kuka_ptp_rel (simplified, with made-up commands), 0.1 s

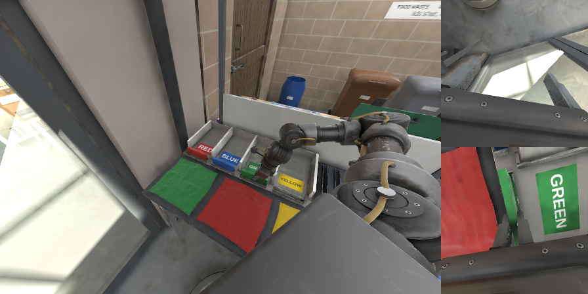R joints 66 78 -89 123 -56 -20 -82, 397 -417 42, 25 14 -96, 49 -87 0, 11. L joints -9 129 18 129 -67 33 146, 354 437 335, 0 0 -100, 0 100 0, 110. Torso joints 798. Base. Head -32 43. Camera 120 -43 643, 62 -38 -68, -52 -85 0

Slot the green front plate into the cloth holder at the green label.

R: PTP_REL {A1 -0.06, A2 -0.17, A3 -0.05, A4 -0.06, A5 -0.11, A6 -0.17, A7 0.09}
R: GRIP(34.2)
